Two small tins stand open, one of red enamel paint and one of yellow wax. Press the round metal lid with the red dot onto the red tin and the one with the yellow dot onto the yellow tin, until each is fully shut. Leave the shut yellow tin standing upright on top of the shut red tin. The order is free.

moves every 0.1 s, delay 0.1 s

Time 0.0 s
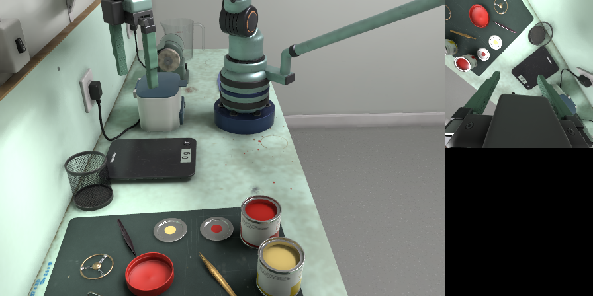C532 R461570420500600500427500569080

hold
R502503498
R505507496500501500500
R511514492500502500500
R517523487500503500500
R522530482500504500500
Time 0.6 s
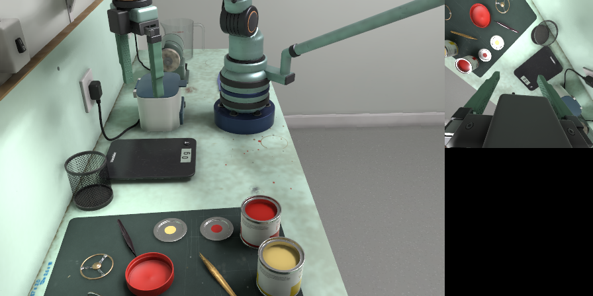C532 R464574417500600500429500570080

R525535480500505500500
R526536479500505500500
R526536479499505500500
R525536480499505500500
R525537480500505500500
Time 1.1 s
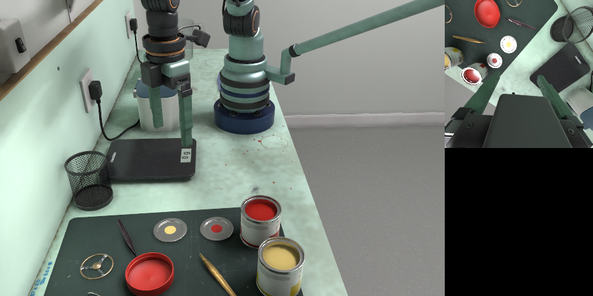C532 R478594406500600500435500576080

R525538480500505500500
R525539480499505500500
R523539481499505500500
R522540482499504500500
R518537485499504500500
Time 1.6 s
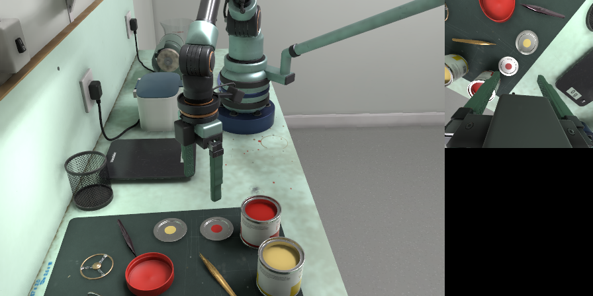C532 R491615395500600501443500582080

R514533489500504500500
R509525493500503500500
R504516496
R501509499499501500500
R500503500
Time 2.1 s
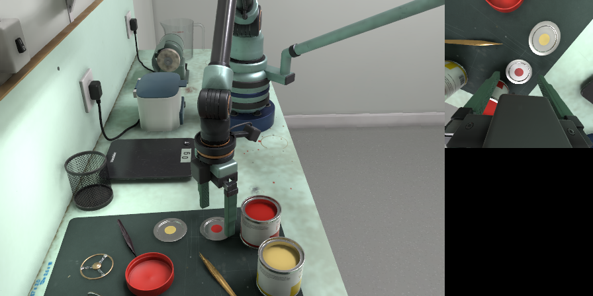C532 R496629391500600500447500585080

hold
hold
R500506500
R500512500
R500512500
R500509500
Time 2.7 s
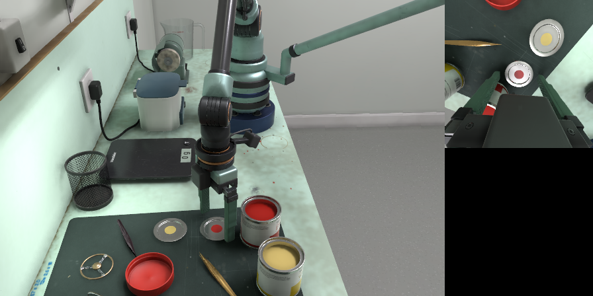C532 R496633391500600500448500585080

R500506500
R500503500
R500501500
R500500500500500500479
R500500500
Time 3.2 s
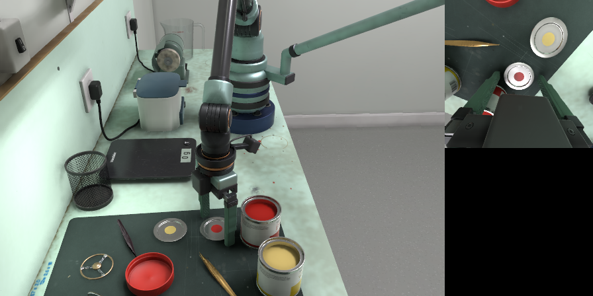C532 R496635391500600500448500585080

hold
hold
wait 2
R500494500
R500487500
R500476500
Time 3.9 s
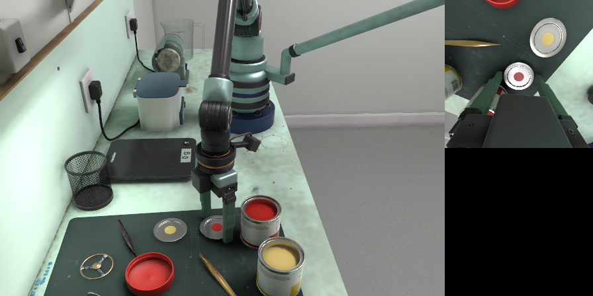C532 R496633391500600500448500585069

R500466500
R500459500
R501459500
R506467499
R513476498
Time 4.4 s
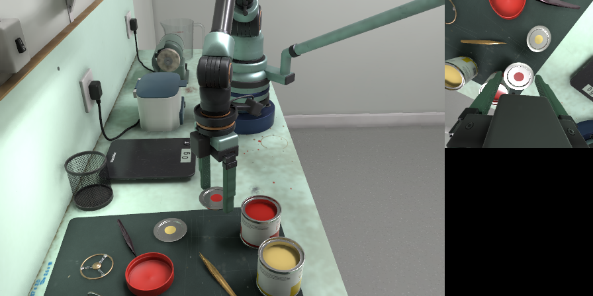C532 R497614391500600499448500585069

R524486495
R534493491
R536500491
R532503492
R522504495
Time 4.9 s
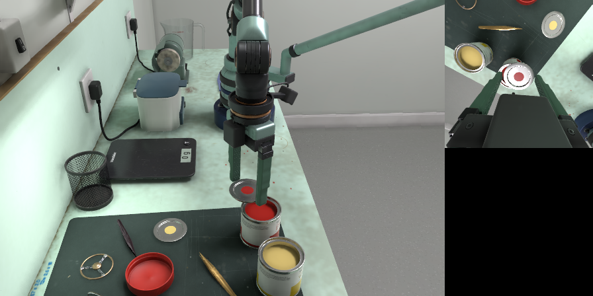C532 R512609387500600500448500585069

R513504497
hold
R501501500
hold
R500500500
R500501500
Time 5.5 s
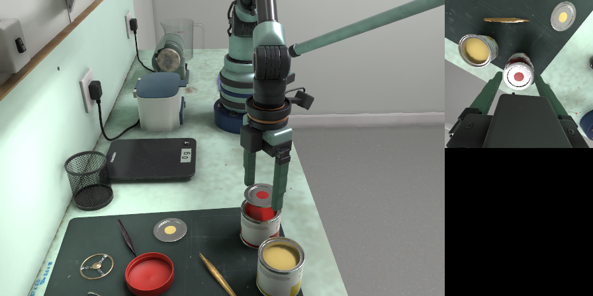C532 R517611386500600500448500585069

R500505500
R500510500
R500513501
R499512501
R499508500
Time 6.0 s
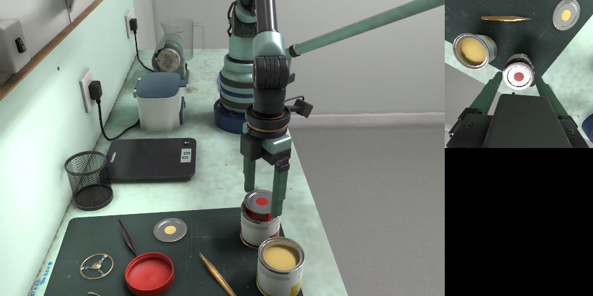C532 R517615386500600500448500585069

R500506500
R500505500
R500504500
R500505500
R500507500
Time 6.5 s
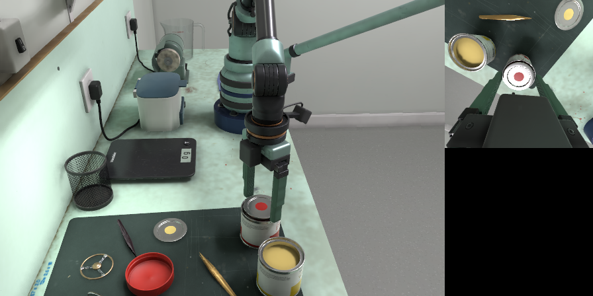C532 R517617386500600500448500585069

R500508500
R500509500
hold
hold
R500504500
R500500500500500500511
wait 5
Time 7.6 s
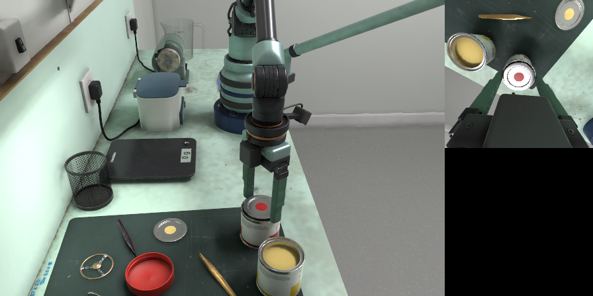C532 R517618386500600500447500585069

hold
hold
R500498500
R500493500
R498488500
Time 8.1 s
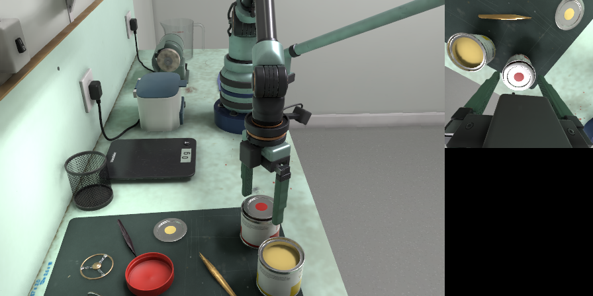C532 R517618386500600500447500585080

R489486500
R477487502
R464493503
R453499504
R448504505
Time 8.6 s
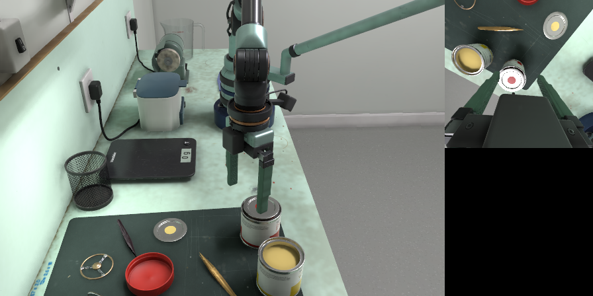C532 R507612387500600500447500585080

R447509505
R450516504
R454522503
R466528502
R479530501
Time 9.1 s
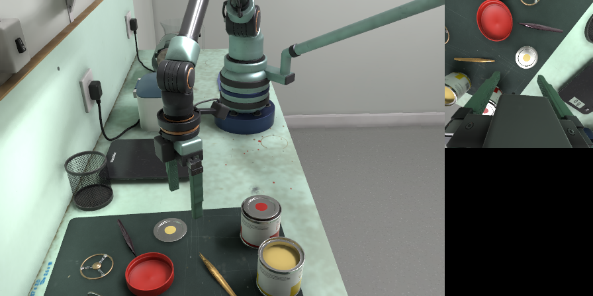C532 R480618390500600501447500585080

R489524500
R496516500
R499508500
hold
hold
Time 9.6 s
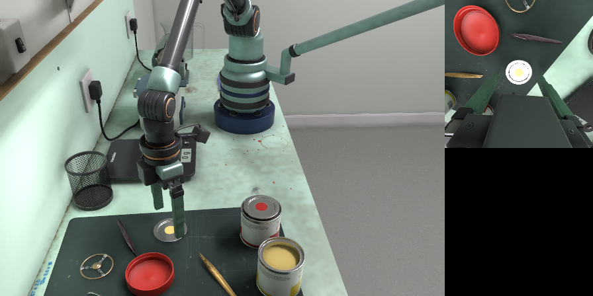C532 R474629390500600500447500585080

hold
R501504500
R501508500
R501510501
R501510501
R500509500
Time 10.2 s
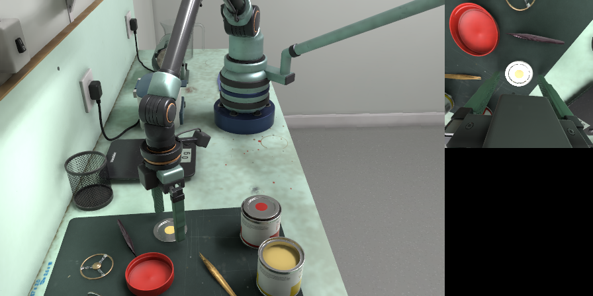C532 R474632391500600500447500585080

R500507500
R500504500
R500502500
hold
hold
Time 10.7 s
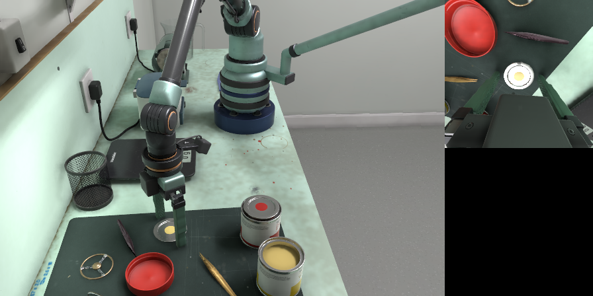C532 R474635391500600500447500585080

R500500500499500500479
hold
R500500500500500500500
hold
hold
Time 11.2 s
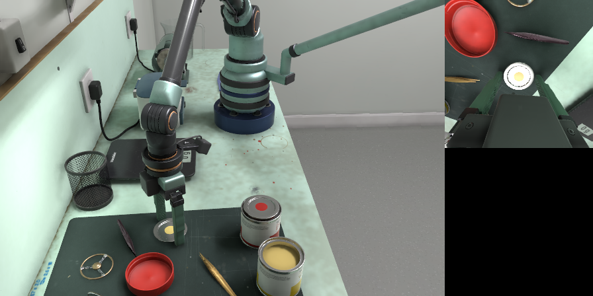C532 R474635391500600500447500585069

hold
R500493500
R501484500
R505473497
R511465493
R521463486
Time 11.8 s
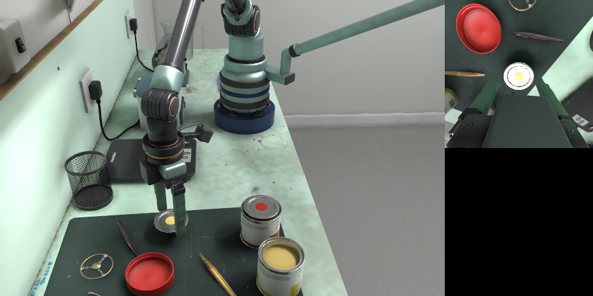C532 R476626390500600499447500585069

R531468481
R538474476
R541482474
R544488473
R545492472
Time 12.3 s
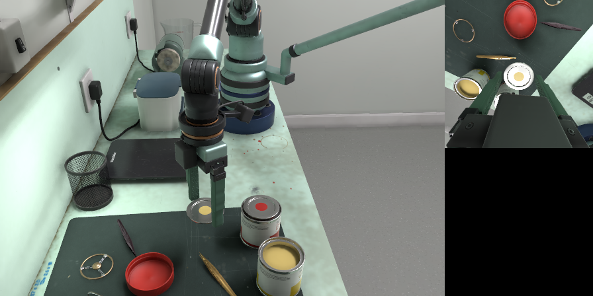C532 R494612377500600500447500585069

R545496471
R544498472
R540499475
R534500478
R524500484
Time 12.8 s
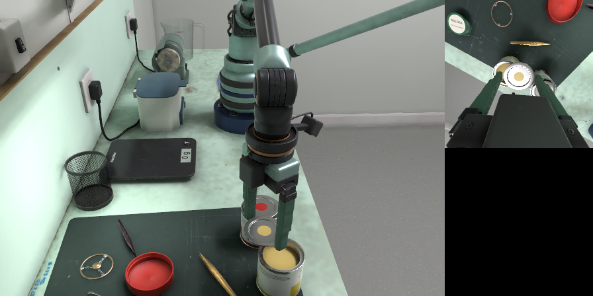C532 R517610363500600500447500585069

R514500491
R506500496
hold
hold
R499505500
R499510500
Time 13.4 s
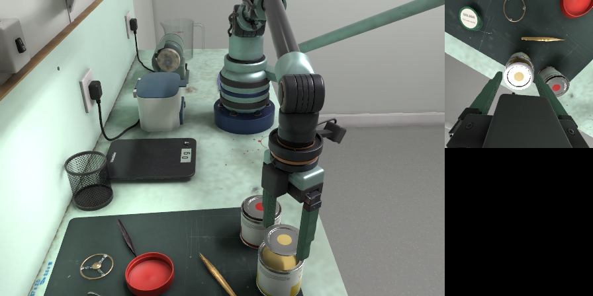C532 R523610359500600500447500585069

R499513500
R499512500
R500509501
R500505500
R500504500
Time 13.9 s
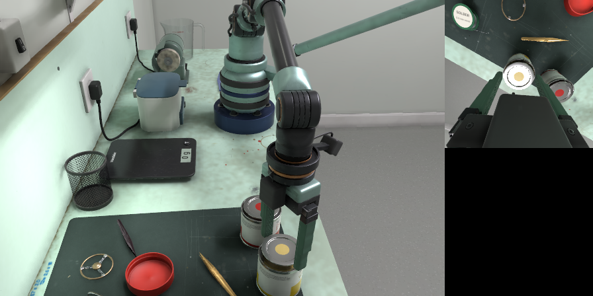C532 R522616359500600500447500585069

R500506500
R500506500
R500508500
R500510500
R500511500
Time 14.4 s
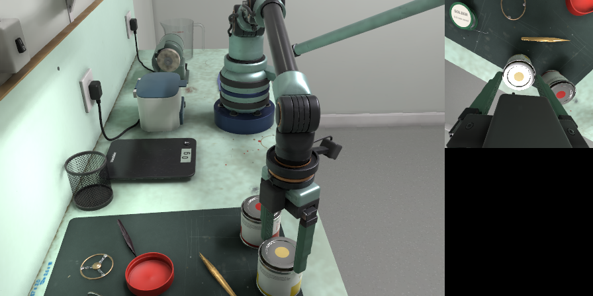C532 R522618359500600500447500585069

hold
hold
R500505500
R500501500500501500511
R500500500
hold
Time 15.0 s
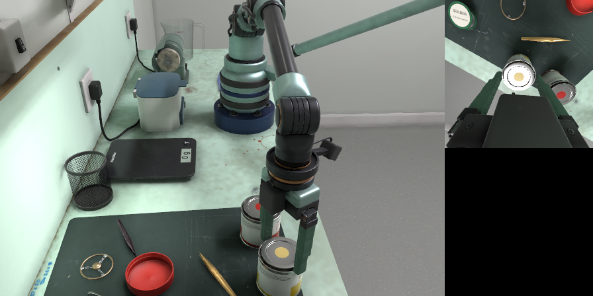C532 R522618359500600500447500585080

R500499500
R500500500
R500505500
R500511500
R500513500
R500513500
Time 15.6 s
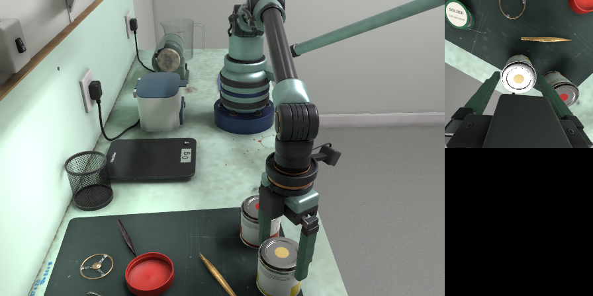C532 R522621359500600500448500585080

R500510499
R500506499
hold
hold
R500500500500500500481
hold
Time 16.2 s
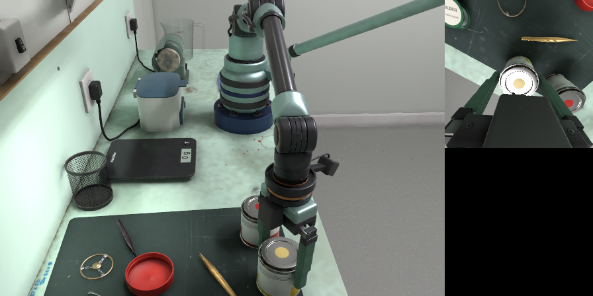C532 R522625359500600500448500585080

hold
hold
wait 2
R500495500
R500488501
R500477501
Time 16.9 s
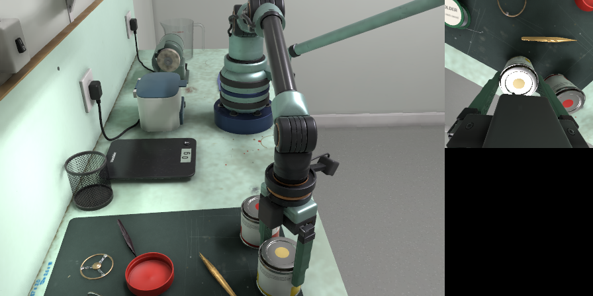C532 R522624359500600500448500585071

R499466502
R498456507
R497453513
R496460521
R494468528
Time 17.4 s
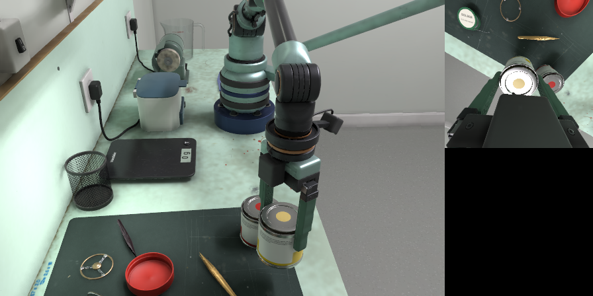C532 R522606362500600500448500585071

R492479536
R491490540
R492499538
R494504531
R496507519
